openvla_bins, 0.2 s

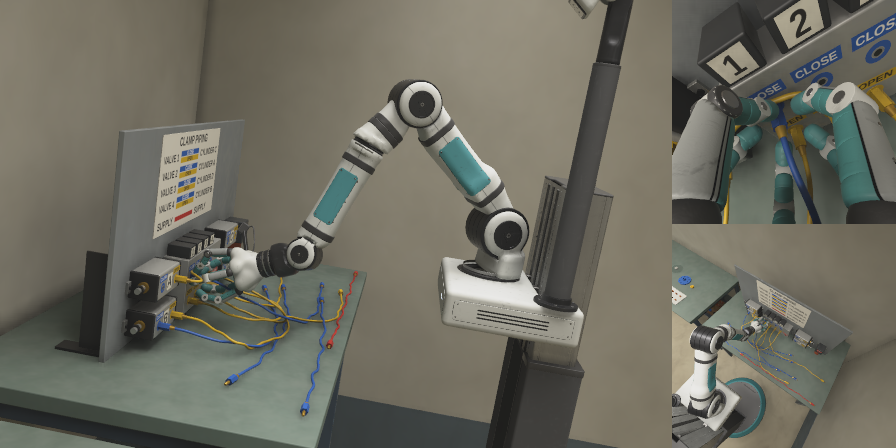R -307 128 1586, -94 24 22, 29 92 25, 36, tips 0 -21 144, 25 -10 145, 17 23 147, -16 23 147, -28 -9 147. Base. Camera 565, 15 -97 -19

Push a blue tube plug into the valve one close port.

131 127 127 128 128 128 78 128 126 129 129 128 129 128 128 128 128 128 128 128 128 128 128 128 128
